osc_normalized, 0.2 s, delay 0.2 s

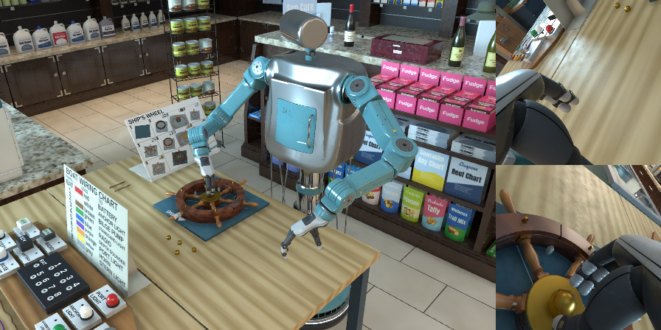R 452 -161 80, 1 0 -100, 51 86 0, 39, tips 15 20 124, 21 73 125, 4 73 125. L 539 381 120, 0 0 -100, -86 52 0, 96, tips 15 11 123, 21 -104 125, 4 -104 125. Base. Camera 1408 1042 991, -62 -63 -47, -71 71 -3

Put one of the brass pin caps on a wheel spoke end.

[-0.135, -0.216, 0.058, -0.002, 0.011, -0.129, 0.48, 0.000, 0.021, -0.003, 0.000, -0.012, -0.003, 0.000, -0.007, -0.003, 0.000, 0.000, 0.000, 0.000, 0.000, 0.000, -1.00, 0.000, 0.000, 0.000, 0.000, 0.000, 0.000, 0.000, 0.000, 0.000, 0.000, 0.000, 0.000]
